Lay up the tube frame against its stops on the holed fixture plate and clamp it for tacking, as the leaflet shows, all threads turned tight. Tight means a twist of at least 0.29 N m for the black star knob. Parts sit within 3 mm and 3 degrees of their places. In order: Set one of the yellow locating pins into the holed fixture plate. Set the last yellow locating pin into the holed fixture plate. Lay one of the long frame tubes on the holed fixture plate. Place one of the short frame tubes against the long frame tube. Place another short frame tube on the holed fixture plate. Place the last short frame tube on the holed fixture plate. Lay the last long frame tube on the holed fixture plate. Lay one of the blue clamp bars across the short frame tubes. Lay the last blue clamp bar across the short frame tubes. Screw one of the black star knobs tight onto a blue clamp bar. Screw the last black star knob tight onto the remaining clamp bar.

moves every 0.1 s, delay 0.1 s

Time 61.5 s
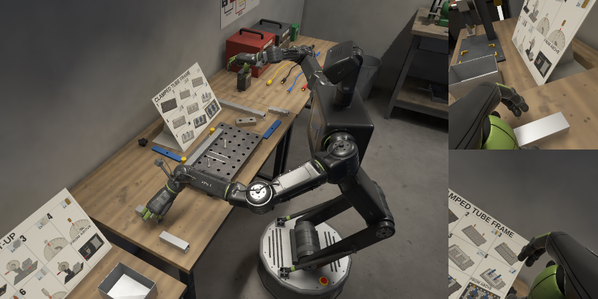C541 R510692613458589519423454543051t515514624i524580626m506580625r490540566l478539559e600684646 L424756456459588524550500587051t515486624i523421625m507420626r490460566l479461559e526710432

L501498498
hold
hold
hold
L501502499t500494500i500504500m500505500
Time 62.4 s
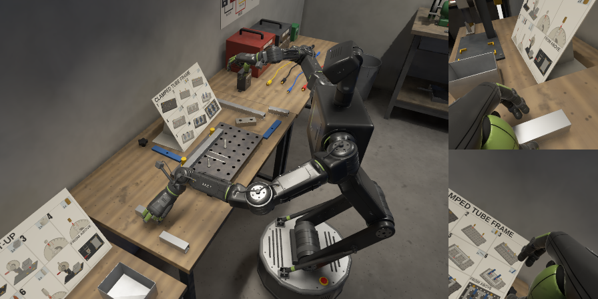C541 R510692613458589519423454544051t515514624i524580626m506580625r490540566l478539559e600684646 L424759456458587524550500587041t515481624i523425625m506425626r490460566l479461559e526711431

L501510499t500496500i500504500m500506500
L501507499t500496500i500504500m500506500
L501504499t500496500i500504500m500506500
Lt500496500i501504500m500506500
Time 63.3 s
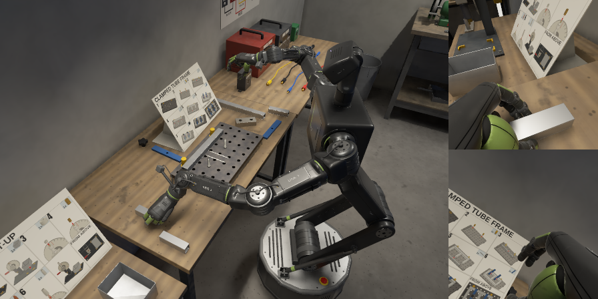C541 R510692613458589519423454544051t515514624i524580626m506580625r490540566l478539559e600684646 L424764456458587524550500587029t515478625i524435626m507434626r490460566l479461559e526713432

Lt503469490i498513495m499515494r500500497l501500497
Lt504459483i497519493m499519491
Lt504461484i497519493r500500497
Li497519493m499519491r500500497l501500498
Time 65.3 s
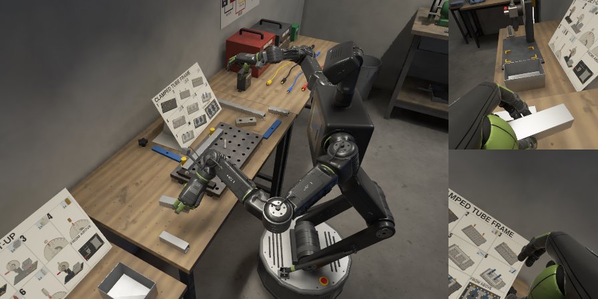C541 R510692613458589519423454544051t515514624i524580626m506580625r490540566l478539559e600685646 L454737448455588515532500595024t515475624i524436625m506436625r490457556l478458551e537704409

hold
B499499499
B495493494
L502498500 B487483484
B477472472
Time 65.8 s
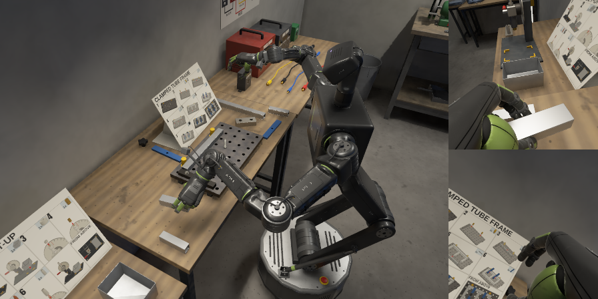C541 R512692615458589520423454544051t515514624i524580626m506580625r490540566l478539559e601685647 L454738451455588516534500594024t515475624i524436625m506436625r490457556l478458551e537704411

B469462463
B465457458
B464456457
B466459460
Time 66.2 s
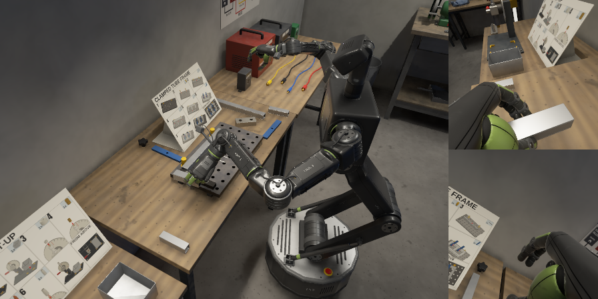C541 R541692642460589524429454553051t515514624i524580626m506580625r490540566l478539559e630685661 L465736485457588521544500590024t515475624i524436625m506436625r490457556l478458551e540704432

B472466466
B480475475
B490487487
hold
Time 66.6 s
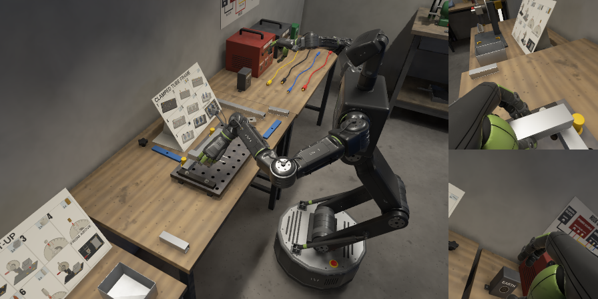C541 R565692660463589528434454559051t515514624i524580626m506580625r490540566l478539559e657685673 L475736511459588524552501585024t515475624i524436625m506436625r490457556l478458551e546704454

hold
hold
hold
hold
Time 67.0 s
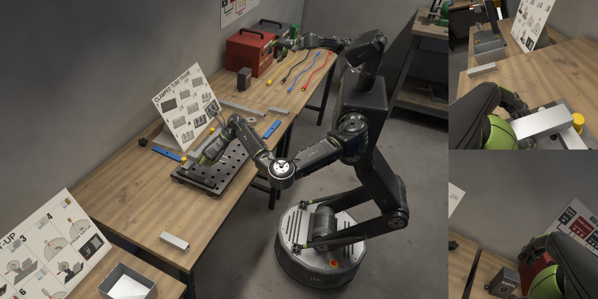C541 R563692659463589528434454559051t515514624i524580626m506580625r490540566l478539559e658685673 L473738510459588525552500585024t515475624i524436625m506436625r490457556l478458551e547704455

hold
hold
hold
hold
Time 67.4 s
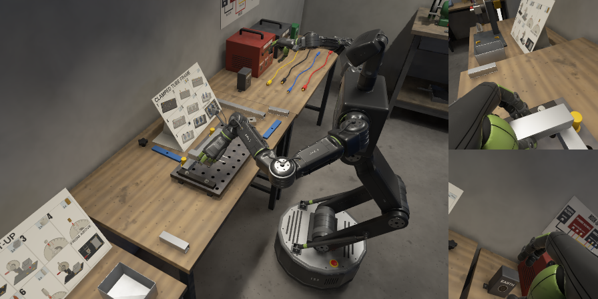C541 R564692660463589528434454559051t515514624i524580626m506580625r490540566l478539559e659685673 L475737511459588525552500585024t515475624i524436625m506436625r490457556l478458551e547704455

L502499499
L508504497500499500500
L514511494500498500500
L514520493500498500500
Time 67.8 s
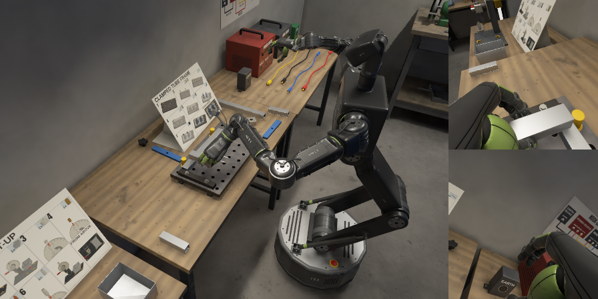C541 R564692660463589528434454559051t515514624i524580626m506580625r490540566l478539559e659685673 L476739510459588524551500586024t515475624i524436625m506436625r490457556l478458551e547705455

L511526494
L507524496500499500500
L503518498
L501508500
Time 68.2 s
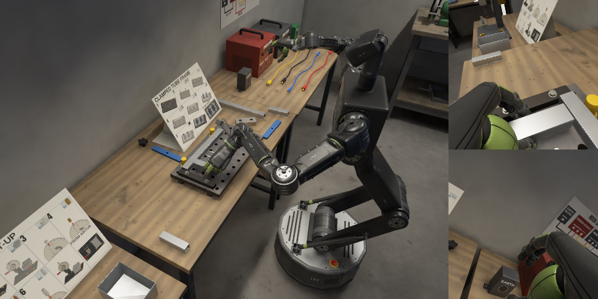C541 R564692660463589528434454559051t515514624i524580626m506580625r490540566l478539559e659685673 L480749508459588523550500587024t515475624i524436625m506436625r490457556l478458551e550709452

hold
hold
hold
L498502500501500501500
L496506502502499501500
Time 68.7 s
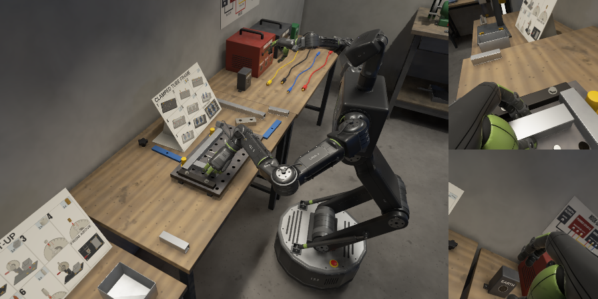C541 R564692660463589528434454559051t515514624i524580626m506580625r490540566l478539559e659685673 L480751508459588523550500587024t515475624i524436625m506436625r490457556l478458551e550710452

L496506502
L497503502
L498501501
L498499501
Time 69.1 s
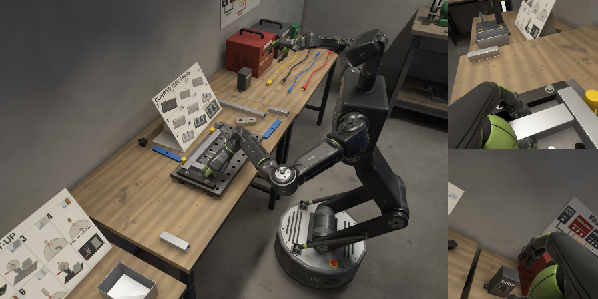C541 R564692660463589528434454559051t515514624i524580626m506580625r490540566l478539559e659685673 L478753509458587525549499587024t515475624i524436625m506436625r490457556l478458551e550712454

L498498500
hold
Lt506461483i497519493
L501498500
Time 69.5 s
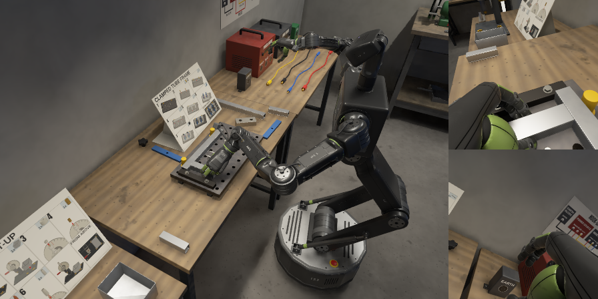C541 R564692660463589528434454559051t515514624i524580626m506580625r490540566l478539559e659685673 L477754510458587524549499587024t514475624i524436625m506436625r490457556l478458551e549712454

Lt504470489i498515495m499514494
Lt501489498i499505499m500505499
L501497500499500500500t500501500i500499500m500499500
L502496500496500502500t500503500i500497500m500497500e497496503
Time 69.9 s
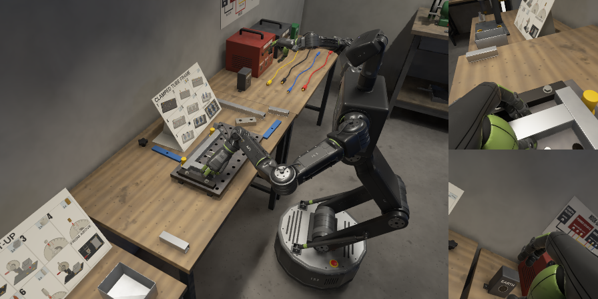C541 R564692660463589528434454559051t515514624i524580626m506580625r490540566l478539559e659685673 L477754510458587524549499587025t514475624i524435626m506435626r490457556l478458551e549712454

L502496501493500504500t500505499i500495499m500495499
L502495502490500506500t501506500i500492500m500492500r500502504l500502504
L502496501488500507500t501504500m500494500r500501503l500501503
L500496497491500505500t501500500i500496500r500502507l501502506
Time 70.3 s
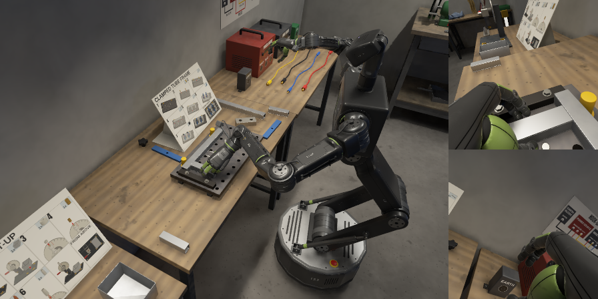C541 R564692660463589528434454559051t515514624i524580626m506580625r490540566l478539559e659685673 L477752510452586514549513586038t515481624i524429625m506428625r490458558l478459553e548711457

L497498493494500503500r500500504l501500503
L495499488497500502500t500498500r500500504l500500503
L494499487r500500502l500500502
L494499487r500500502
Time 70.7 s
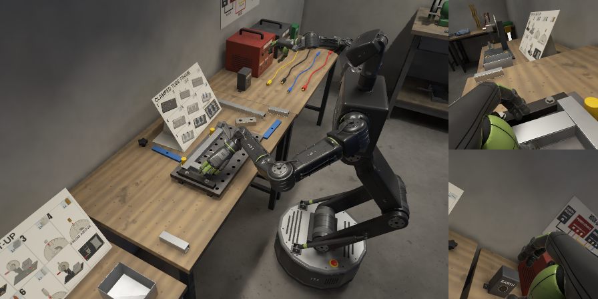C541 R564692660463589528434454559051t515514624i524580626m506580625r490540566l478539559e659685673 L476751507448585507548522585040t515482624i524426625m506427625r490458563l478460557e547711457

L495500488t500497500
L496501490r500500502l501500501
L497500493m501498500r500501501
Lt500496500m501498501r500501501
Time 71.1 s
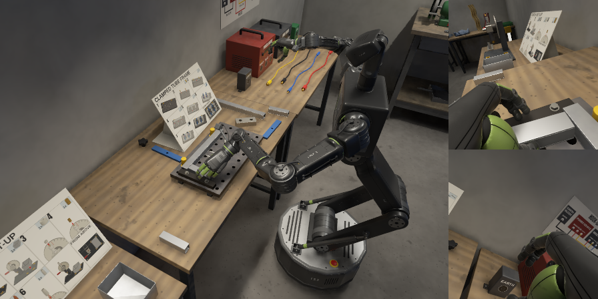C541 R564692660463589528434454559051t515514624i524580626m506580625r490540566l478539559e659685673 L473751503448585508548522585039t515481624i524426625m506428625r490459565l479460559e548711455

L500500497l500501501
Lm500499501
Lt500496500
L501498498t500503500i500494500m499492500
L501487499t500504500m499491500e498492499
L500476496t499505499m499493499
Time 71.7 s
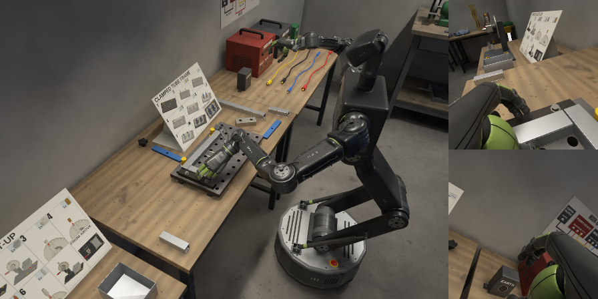C541 R564692660463589528434454559051t515514624i524580626m506580625r490540566l478539559e659685673 L473751503448585508548522585041t516481625i524425625m507425626r490460566l479461560e549710454

L494476481503500498500m500499499
L488484462505500497500t500502500m500502500
L485493450506500497500
L485500448505500497500e517491473
